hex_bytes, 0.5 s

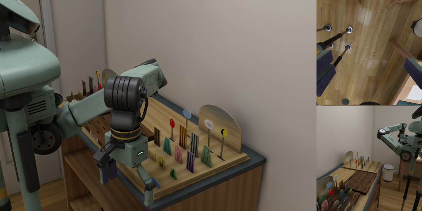R -65 531 678, 0 100 0, 75 0 -66, 117. Base. Camera 784, 0 42 91, 100 -1 0

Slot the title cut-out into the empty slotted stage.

BD740096B8008094408D68047FD800
